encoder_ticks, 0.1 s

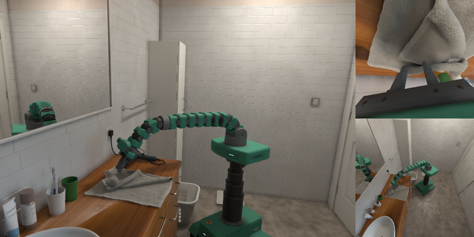R joints 16 29 -8 1 -4 20 10, 922 -68 239, 53 -7 -85, 14 99 0, 40. Torso joints 276. Camera 1345 1153 799, -55 -81 -20, -83 55 3
2228,2374,1952,2058,1999,2270,2166,40,276

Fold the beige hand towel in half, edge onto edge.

2228,2374,1952,2060,1999,2268,2166,36,276
